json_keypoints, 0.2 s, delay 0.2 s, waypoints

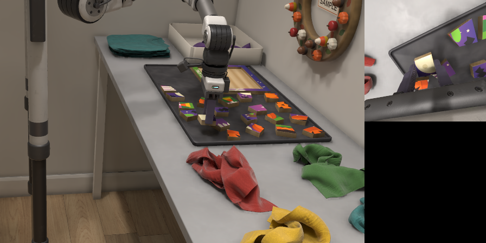R 569 -199 56, 1 0 -100, 20 98 0, 39. Base. Camera 53 -1532 663, 29 87 -41, 96 -27 11
{"arm": {"points": [568.3, -199.5, 176.2, 563.3, -227.9, 56.1, 574.9, -170.5, 56.3]}, "base": [0.0, 0.0, 0.000]}

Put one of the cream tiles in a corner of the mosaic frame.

{"arm": {"points": [622.2, -109.5, 191.7, 626.5, -134.2, 71.7, 619.0, -84.1, 71.8]}, "base": [0.1, 0.0, 0.000]}
